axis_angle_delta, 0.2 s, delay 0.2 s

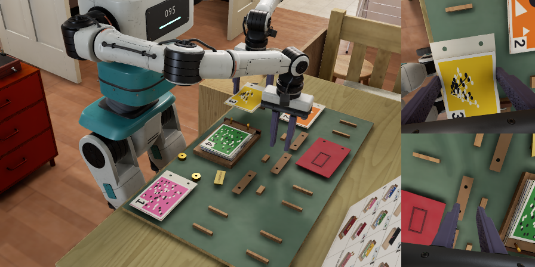R 519 8 86, -1 0 -100, -99 -11 1, 31. L 330 195 90, 0 1 -100, 100 -1 0, 102. Base. Camera 863 -970 844, -43 69 -58, 84 54 1

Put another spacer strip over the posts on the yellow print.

right position: 1.3 -0.4 -2.8; rotation: -0.02 -0.07 -1.00 6.5
left position: 0.0 -10.2 0.0; rotation: -0.98 -0.14 -0.13 0.5; gripper: 10.1
base: 0.0 0.0 0.0
